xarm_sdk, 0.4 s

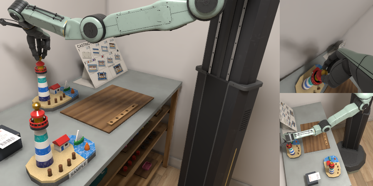R 489 -656 275, 0 0 -100, -67 -75 0, 15, tips 19 38 148, 31 73 150, 8 72 149, -13 51 68. Base. Camera 692 549 634, -51 -74 -43, -84 54 6
arm.set_servo_cartesian([489.5, -655.6, 274.9, 179.9, -0.1, -41.8])
arm.set_gripper_position(114)
arm.move_thumb(19.2, 37.8, 148.0)
arm.move_index(30.8, 72.7, 149.7)
arm.move_middle(8.0, 71.9, 148.6)
arm.move_ring(-13.4, 51.4, 67.6)
base.move(0.0, 0.0, 0.0)

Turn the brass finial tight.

arm.set_servo_cartesian([489.3, -655.9, 274.6, 179.9, 0.0, -26.5])
arm.set_gripper_position(131)
arm.move_thumb(19.2, 36.8, 148.0)
arm.move_index(31.1, 74.1, 149.8)
arm.move_middle(8.7, 72.9, 148.7)
arm.move_ring(-13.4, 50.5, 68.0)
base.move(-0.1, 0.0, 0.0)
